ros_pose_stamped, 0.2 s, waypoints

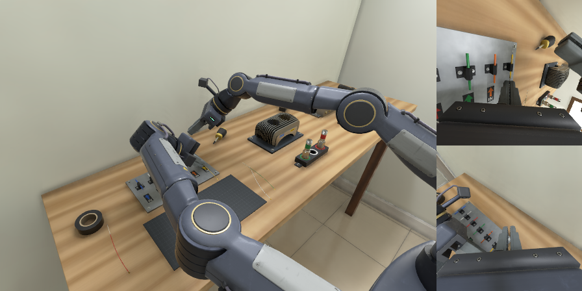R 785 47 100, 50 50 -71, 70 -71 0, 4. L 701 79 27, 2 -70 -72, 0 -72 70, 1. Camera 209 420 499, 63 -54 -56, -64 -77 1
right_pose: {position: {x: 0.7847, y: 0.0467, z: 0.0997}, orientation: {x: -0.855, y: -0.352, z: -0.353, w: 0.145}}
right_gripper: {position: 0.0045}
left_pose: {position: {x: 0.7008, y: 0.0791, z: 0.0266}, orientation: {x: 0.926, y: 0.004, z: 0.011, w: 0.377}}
left_gripper: {position: 0.0007}

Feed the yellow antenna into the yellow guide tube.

right_pose: {position: {x: 0.7848, y: 0.0467, z: 0.0996}, orientation: {x: -0.854, y: -0.352, z: -0.353, w: 0.145}}
right_gripper: {position: 0.0072}
left_pose: {position: {x: 0.7010, y: 0.0792, z: 0.0267}, orientation: {x: 0.926, y: 0.004, z: 0.010, w: 0.377}}
left_gripper: {position: 0.0043}
